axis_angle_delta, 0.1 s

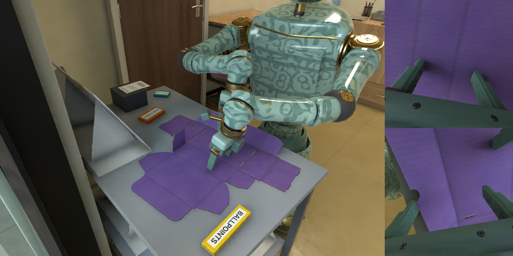R 501 -24 50, 12 0 -99, 99 2 12, 109. L 649 43 17, 0 -25 -97, -100 0 0, 80. Base. Camera 1159 381 534, -62 -55 -55, -66 75 0

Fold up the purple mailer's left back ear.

right position: 2.0 0.0 1.5; rotation: 0.04 -0.99 -0.12 4.0; gripper: 10.6
left position: -0.2 -0.1 -1.3; rotation: -0.06 0.99 -0.14 0.4; gripper: 8.1
base: 0.0 0.0 0.0
